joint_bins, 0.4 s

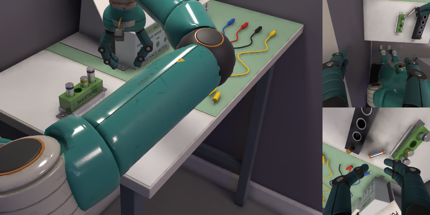R joints 114 38 -65 81 90 -96 -54, 553 -2 110, 11 7 -99, -53 85 0, 35, tips 0 -26 146, 12 25 147, -12 26 147. L joints 168 -11 101 97 -134 -115 29, 366 243 366, 0 0 -100, 0 -100 0, 126, tips 0 75 145, 12 -74 147, -12 -74 147. Torso joints 416. Camera -134 -535 612, 68 43 -59, 55 -83 3

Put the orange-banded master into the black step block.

130 125 126 127 127 126 189 31 128 134 126 128 123 127 128 123 127 128 128 128 128 128 128 128 255 128 128 128 128 128 128 128 128 128 128
